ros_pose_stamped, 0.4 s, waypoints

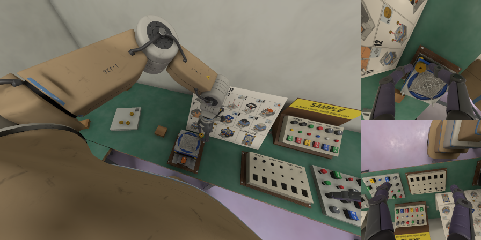R 271 -365 312, 0 0 -100, 0 100 0, 126, tips 0 -74 146, 0 74 147. L 388 73 100, 0 1 -100, -75 -67 0, 33, tips 0 25 146, 0 -24 146. Base. Head 28 55. Camera 80 31 650, 50 27 -82, 47 -88 0
right_pose: {position: {x: 0.2707, y: -0.3651, z: 0.3119}, orientation: {x: 0.000, y: 1.000, z: 0.002, w: 0.001}}
right_gripper: {position: 0.1261}
right_thumb: {thumb_x: 0.0000, thumb_y: -0.0744, thumb_z: 0.1461}
right_index: {index_x: 0.0000, index_y: 0.0737, index_z: 0.1467}
left_pose: {position: {x: 0.3882, y: 0.0730, z: 0.0998}, orientation: {x: -0.913, y: 0.409, z: 0.002, w: 0.003}}
left_gripper: {position: 0.0327}
left_thumb: {thumb_x: 0.0000, thumb_y: 0.0250, thumb_z: 0.1460}
left_index: {index_x: 0.0000, index_y: -0.0243, index_z: 0.1464}
base: {forward: 0.0000, left: 0.0000, turn_left: 0.000}
head: {pan: 0.490, tilt: 0.959}

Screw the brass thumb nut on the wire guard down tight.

right_pose: {position: {x: 0.2709, y: -0.3650, z: 0.3119}, orientation: {x: 0.000, y: 1.000, z: 0.002, w: 0.001}}
right_index: {index_x: 0.0000, index_y: 0.0736, index_z: 0.1468}
left_pose: {position: {x: 0.3882, y: 0.0740, z: 0.1004}, orientation: {x: -0.997, y: -0.075, z: 0.002, w: 0.001}}
left_gripper: {position: 0.0329}
left_thumb: {thumb_x: 0.0000, thumb_y: 0.0250, thumb_z: 0.1454}
left_index: {index_x: 0.0000, index_y: -0.0252, index_z: 0.1464}
